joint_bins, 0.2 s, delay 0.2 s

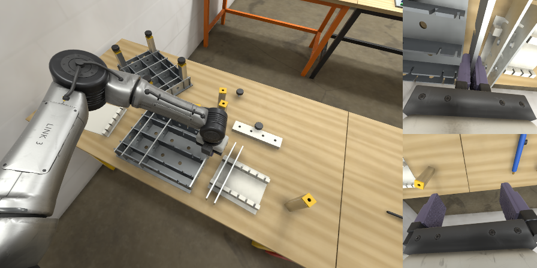R joints -32 127 15 101 119 -64 20, 480 -450 310, 0 0 -100, 0 -100 0, 94. L joints 92 27 -116 104 85 -65 73, 482 98 116, 1 0 -100, -9 -100 0, 5. Torso joints 370. Base. Head 23 60. Camera 221 26 703, 46 19 -87, 39 -92 0

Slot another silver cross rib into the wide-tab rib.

128 128 128 128 128 128 128 255 129 149 125 129 127 130 109 0 128 128 128 128 128 128
